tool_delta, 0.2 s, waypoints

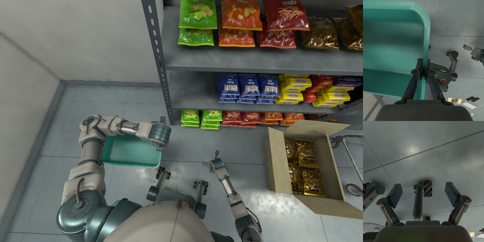R 217 1093 54, 1 100 1, 95 0 -30, 96. L -103 699 141, -12 99 3, 99 12 -8, 2. Base. Head 17 69. Camera 1356, 0 93 36, 100 0 0

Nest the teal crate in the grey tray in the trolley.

R500500479500499500500 L501497478502498500498 B500500500 E496500
